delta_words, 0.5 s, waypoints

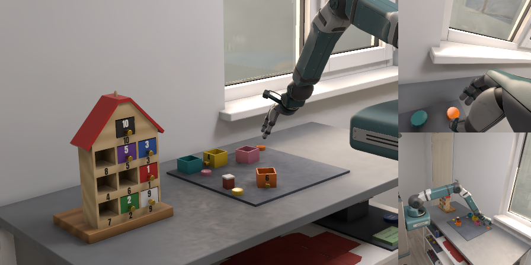R 202 563 2073, -43 89 11, 10 -8 99, 38, tips 15 20 124, 21 73 125, 4 73 125. Base. Camera 638, -1 26 97, 100 3 0

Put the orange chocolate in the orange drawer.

R left 13 down 20 away 16 tipaway 1 ccw 1t500500500 B500500500
